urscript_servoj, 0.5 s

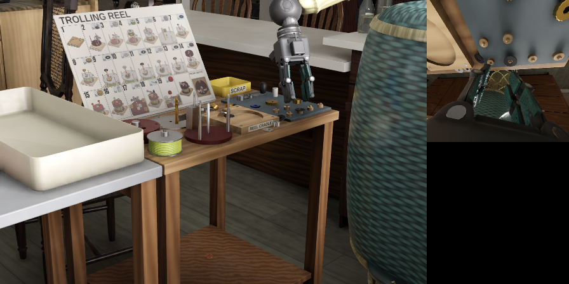R joints 144 53 35 124 -39 -74 75, 504 -231 67, -40 25 -88, -53 -85 1, 40. Torso joints 435. Camera -363 1101 473, 62 -71 -33, -75 -66 1
servoj([2.5058, 0.9177, 0.6187, 2.1571, -0.6811, -1.2975, 1.3067])
rq_move(164)
set_torso([0.435])

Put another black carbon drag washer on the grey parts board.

servoj([2.5978, 0.9788, 0.5023, 2.2278, -0.5988, -0.9706, 1.7632])
